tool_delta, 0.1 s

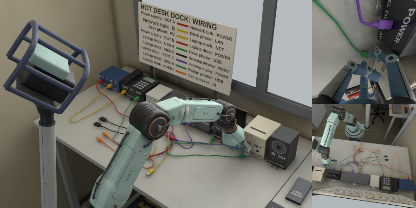R 271 1147 1238, 32 94 12, 88 -34 33, 31, tips 0 28 102, 19 10 146, -18 10 147. Base. Camera 1179, -4 58 81, 100 7 0

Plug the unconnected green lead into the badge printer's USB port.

R500499505498499503499t500500500i500500500m500500500 B500500500
